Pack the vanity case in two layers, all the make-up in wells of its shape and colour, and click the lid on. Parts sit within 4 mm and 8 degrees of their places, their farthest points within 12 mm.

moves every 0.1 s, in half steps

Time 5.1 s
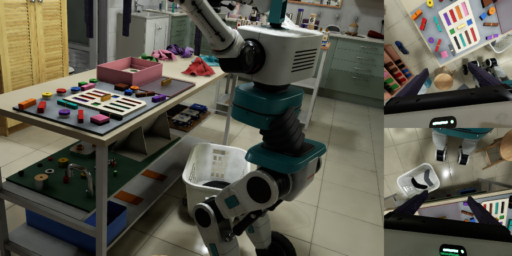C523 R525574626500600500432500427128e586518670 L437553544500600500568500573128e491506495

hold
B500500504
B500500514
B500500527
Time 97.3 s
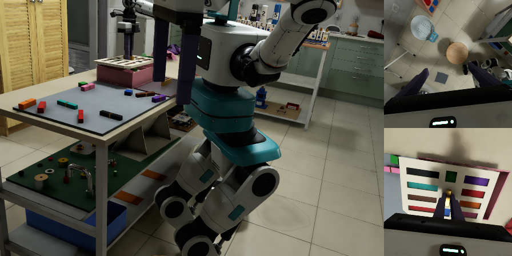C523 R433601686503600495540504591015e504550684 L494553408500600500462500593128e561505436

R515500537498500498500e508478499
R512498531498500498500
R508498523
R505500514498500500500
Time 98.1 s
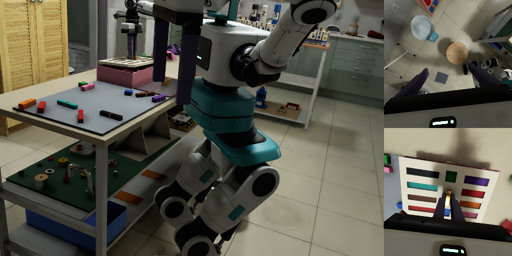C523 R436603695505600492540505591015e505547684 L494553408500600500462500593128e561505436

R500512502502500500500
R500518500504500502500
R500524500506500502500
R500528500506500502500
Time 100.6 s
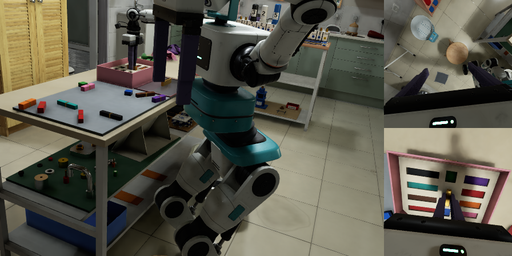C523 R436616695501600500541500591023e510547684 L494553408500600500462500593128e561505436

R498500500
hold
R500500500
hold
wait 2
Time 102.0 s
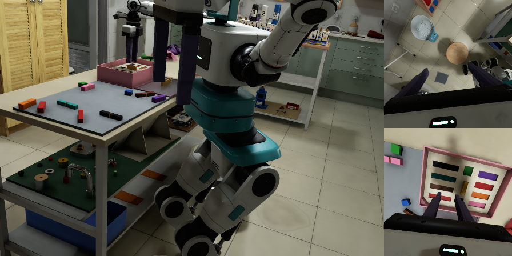C523 R438603677500600501533499594045e512546684 L494553408500600500462500593128e561505436

R510504398498488500500e496510502
R510504396498488500500
R510504396498488498500
R510504396498488498500
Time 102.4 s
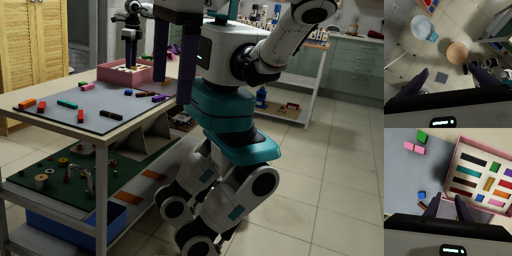C523 R440604654500600501525499597045e509547684 L494553408500600500462500593128e561505436

R510504398498488500500
R510506400498488500500
R509512414498490500500e452516496
R506520430498492500500
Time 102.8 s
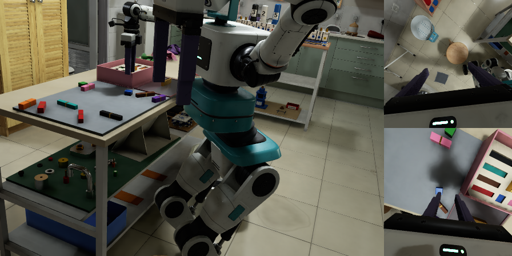C523 R442606634500600501517499599045e499548683 L494553408500600500462500593128e561505436

R504530446498492500500
R505540460
R504544476498498500500
R501542488
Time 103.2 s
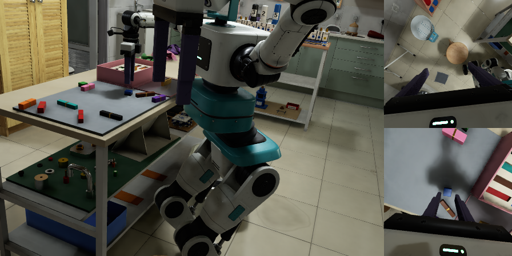C523 R443615627500600500513500599045e494550682 L494553408500600500462500593128e561506436

R498532496
R500520500
R500512502
R500506500
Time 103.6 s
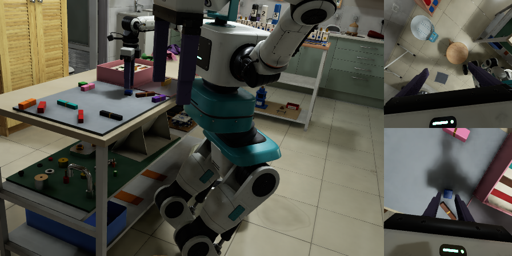C523 R443619626500600500513500599045e493549682 L494553408500600500462500593128e561506436

hold
hold
R500516500502498500500
R500532500
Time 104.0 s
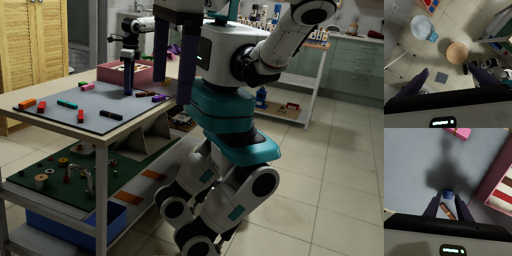C523 R443621626500600500513500599045e493549682 L494553408500600500462500593128e561506436

R500532500
R500522500
R500512500
hold
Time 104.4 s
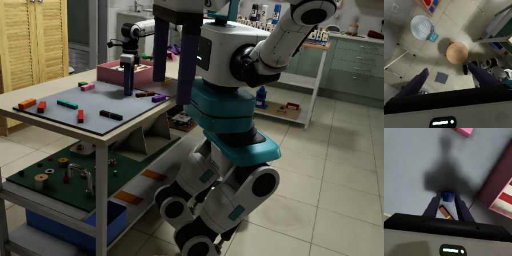C523 R443626626500600500513500599045e492549682 L494553408500600500462500593128e561506436

R500500500
R500500500500500500482
hold
hold
hold
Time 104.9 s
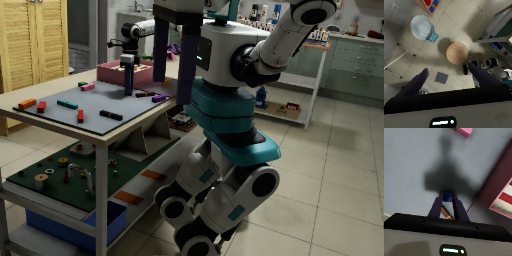C523 R443626626500600500513500599030e492549682 L494553408500600500462500593128e561506436

hold
hold
R500476500500500500496
R500450502
R501426510500502500500
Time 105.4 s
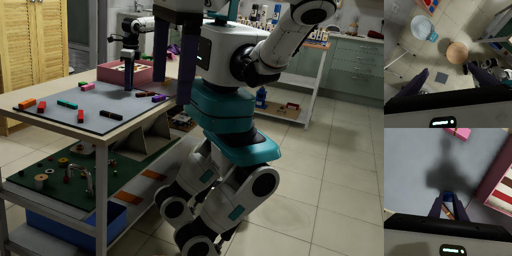C523 R443618627500600500513500599029e493549682 L494553408500600500462500593128e561506436

R502414520
R505422539498506500500e530502504
R508440557500508500500
R510464579500510498500
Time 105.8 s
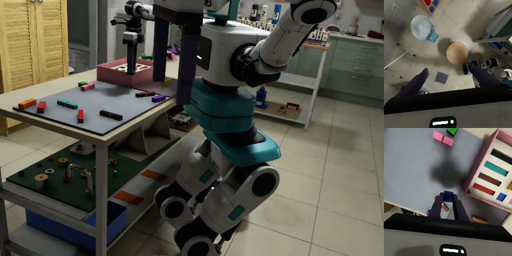C523 R444603637499600500517500599029e500549683 L494553408500600500462500593128e561505436

R512482595500512498500
R514492607500514500500
R513496609502516500500e566494497
R513498611502516500500e554502496
